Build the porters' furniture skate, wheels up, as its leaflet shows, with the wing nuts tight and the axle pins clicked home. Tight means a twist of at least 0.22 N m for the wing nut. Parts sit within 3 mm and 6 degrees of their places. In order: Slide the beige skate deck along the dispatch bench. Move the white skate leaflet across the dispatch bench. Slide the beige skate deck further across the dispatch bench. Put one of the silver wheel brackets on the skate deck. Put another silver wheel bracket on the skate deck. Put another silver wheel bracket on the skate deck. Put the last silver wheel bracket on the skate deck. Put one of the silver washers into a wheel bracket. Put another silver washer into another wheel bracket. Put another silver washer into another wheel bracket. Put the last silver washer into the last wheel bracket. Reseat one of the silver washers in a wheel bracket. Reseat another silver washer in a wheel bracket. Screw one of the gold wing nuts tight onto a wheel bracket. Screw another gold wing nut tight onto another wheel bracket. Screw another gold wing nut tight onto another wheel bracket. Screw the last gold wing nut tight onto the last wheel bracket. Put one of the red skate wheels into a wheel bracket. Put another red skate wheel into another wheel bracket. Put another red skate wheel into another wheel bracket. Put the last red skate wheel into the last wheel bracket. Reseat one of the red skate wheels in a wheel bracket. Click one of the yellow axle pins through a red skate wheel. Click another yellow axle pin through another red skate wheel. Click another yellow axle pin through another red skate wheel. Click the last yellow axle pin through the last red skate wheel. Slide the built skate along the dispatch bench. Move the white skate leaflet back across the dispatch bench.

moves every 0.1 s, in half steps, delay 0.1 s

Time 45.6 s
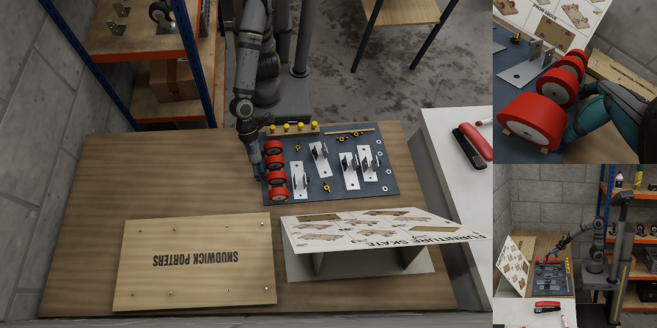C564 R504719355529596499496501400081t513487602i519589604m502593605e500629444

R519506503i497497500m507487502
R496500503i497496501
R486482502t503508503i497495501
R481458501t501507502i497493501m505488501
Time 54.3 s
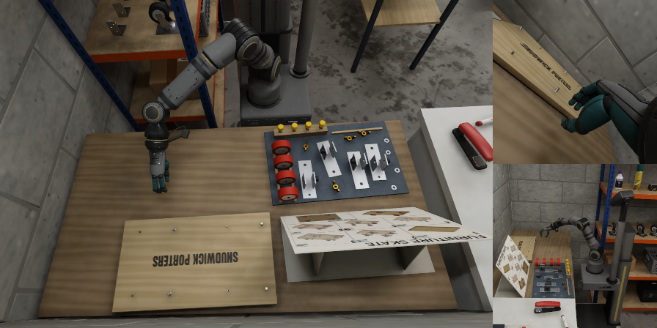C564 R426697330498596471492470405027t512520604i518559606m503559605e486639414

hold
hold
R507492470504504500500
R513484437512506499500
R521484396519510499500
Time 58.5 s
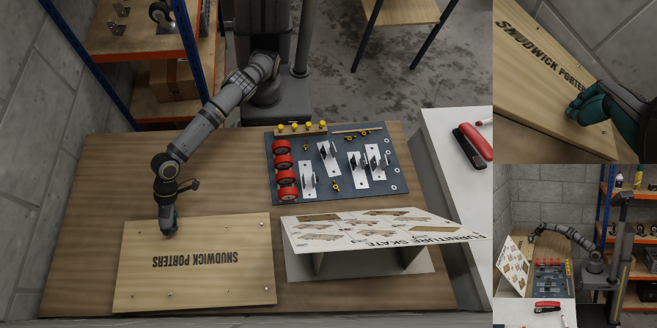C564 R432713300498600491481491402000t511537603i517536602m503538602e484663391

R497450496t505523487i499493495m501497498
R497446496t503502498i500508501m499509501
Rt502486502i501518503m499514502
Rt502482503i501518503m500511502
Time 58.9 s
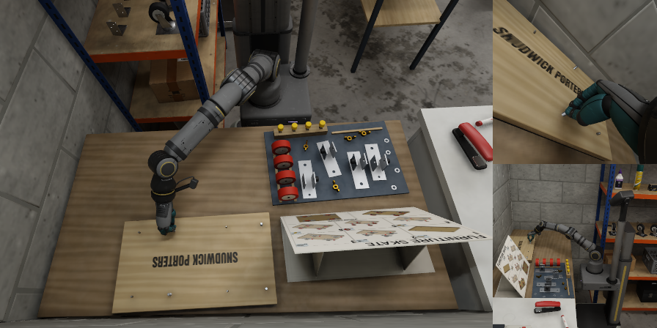C564 R432708300498600490481490402000t511540601i518539602m504541603e483662392

Rm500511502
Ri500506501
hold
hold
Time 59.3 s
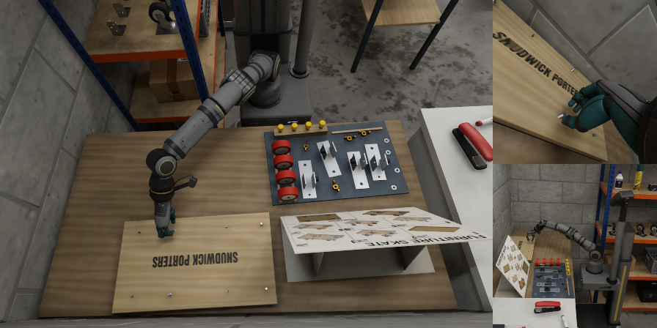C564 R432706300498600491481490402020t513523604i518556605m503555605e483662392

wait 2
R495512497500496500500t500505500i500495500m500495500
R491526495500492500500
R491536495t500505500i500494500m500495500
R495536497t500504500i500494500m500495500
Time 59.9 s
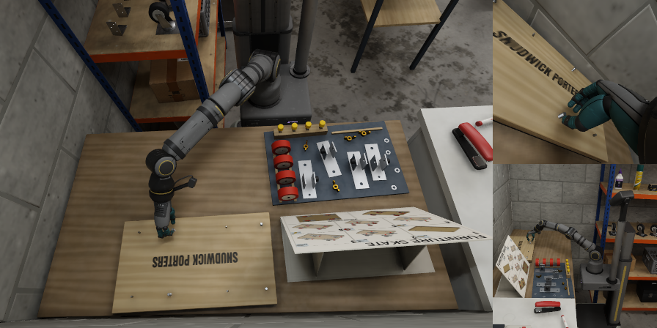C564 R431708299498600491483490402014t513526604i518552606m503552605e481664391

R496526500t500504500i500494500m500495500
Rt500504500i500494500m500494500
Rt500504500i499497500m500494500
Rt499504500i499499499m500495500
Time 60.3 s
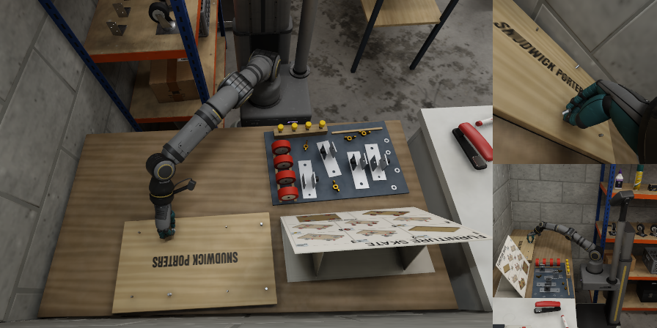C564 R431712299498600490484490402005t513530604i518548606m503547606e481665391

Rt500501499i499495498m501499499
Rt501508497i499490496m501498498
R500500500t502515493i499485494m501496497
Rt502520491i499482492m500495497
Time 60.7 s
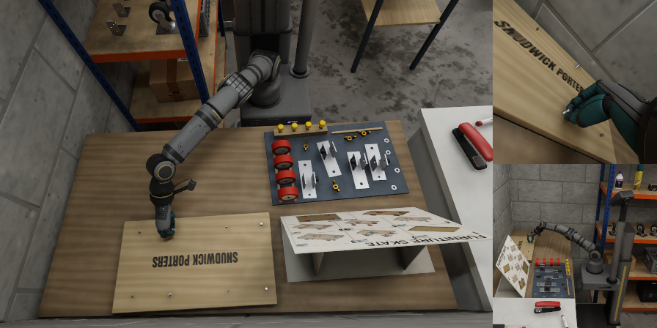C564 R431712299498600490484490402000t513532604i517547606m504542604e481665391

Rt502515494i499484494m500497499
Rt502508497i500488496m500501500
Rt502506499i500490497m500501501
Rt502506498
hold
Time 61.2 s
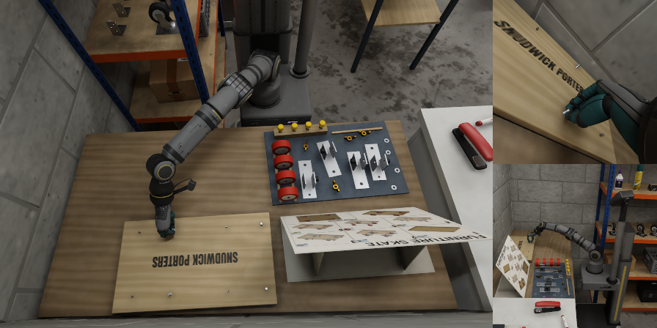C564 R431712299498600490484490402000t512533604i518547606m504541604e481665391

Rt502510496i499489495
R501500503500498500500t502513495i499486494m500498499
R498500512500490500500t502515494i499485493
R496500525500482500500t503516493i498484493m500497498
R493500539500476500500t503517492i495483492
R487496552500476500500t503515493i494486494e492472520
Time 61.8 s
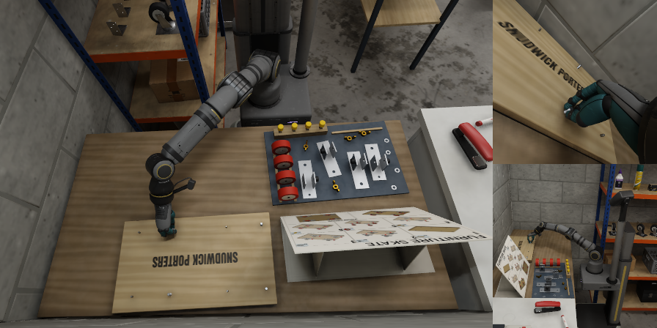C564 R431713300499600490490490401000t513538602i521542605m503541604e480663392

R484496557498476499500m500496498
R490498558498476499500t503511495
R489498560500482500500i498490495m501496498
R491498561
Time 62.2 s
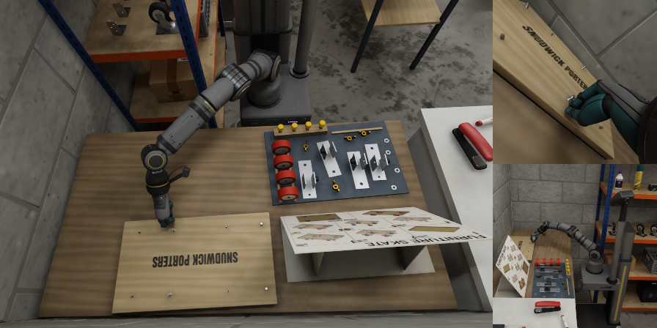C564 R429712309500599490502490401000t511541601i518539604m503541604e479658396

R489498560
R488500562
R488500562t503508497i498493497
R489500560501498498500t501500500i499498500m500499500
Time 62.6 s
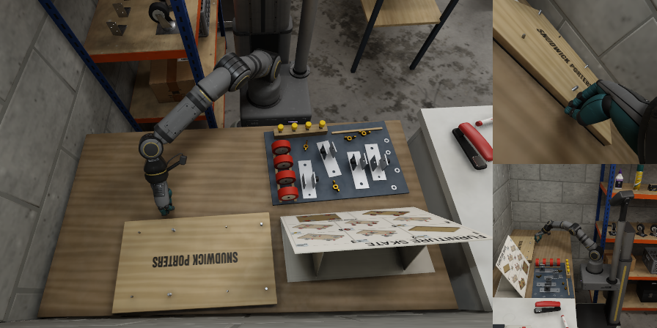C564 R427712317500599490505490401000t512541601i519538604m504541604e479654400

R491498561t500494501i499502501m499501501
R489500560i499501500
R490498558t500497501m500500501
R494500542i501501500
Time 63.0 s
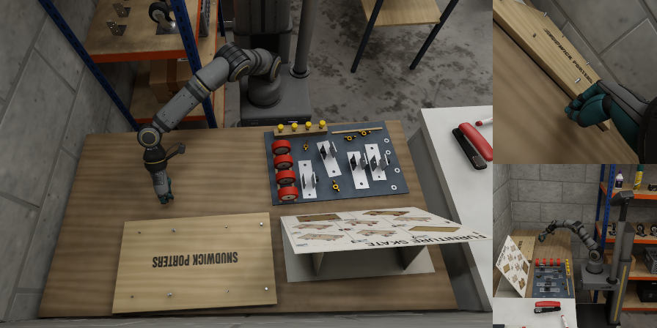C564 R425712327501599490506490401000t511536602i518539604m503542605e480648405

hold
hold
Rt501499500
hold
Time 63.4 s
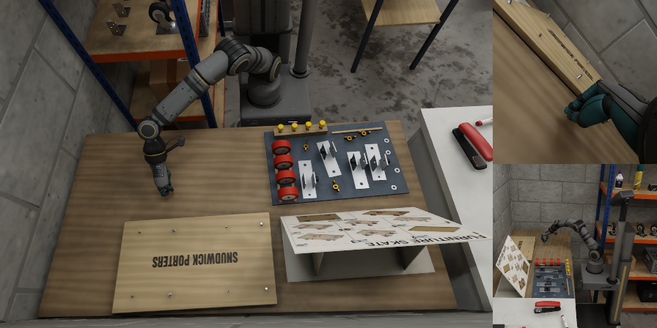C564 R425712331501599490506490401000t510536602i519538604m503542606e480647407

R500498500m500499499
R501470494499498502500t501497501i501505502m500501500
R503436486499496506500t500492501i501511503m500507500
R513420448500488522500t500488501i502513502m500511500
R528426404497480544500t500490501i501514501m500510500
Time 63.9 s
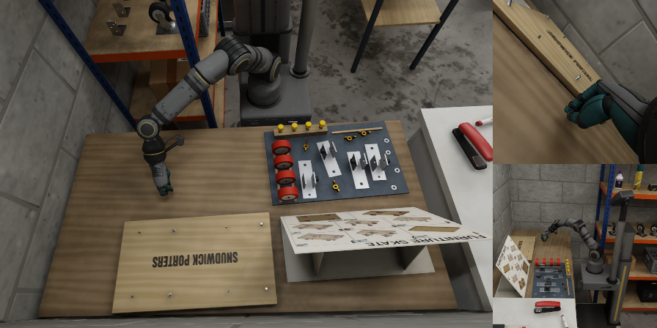C564 R425709331500599490507490401000t511533603i519542606m503544605e480646407

R540452358494470563500t501495501i500510500
R548476335493464573500
R543512353493468564500i499502499
R532544391493476548500t501500500i499500499
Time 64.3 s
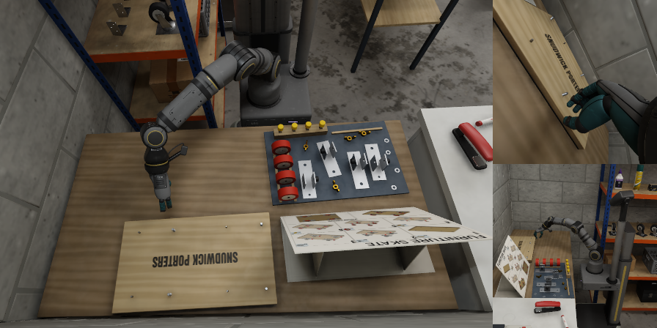C564 R428700314477596487521492403018t511524604i520554607m503554605e484649402

R520550436494486529500
Rt501501501i499499500
Ri499499500
R500506496
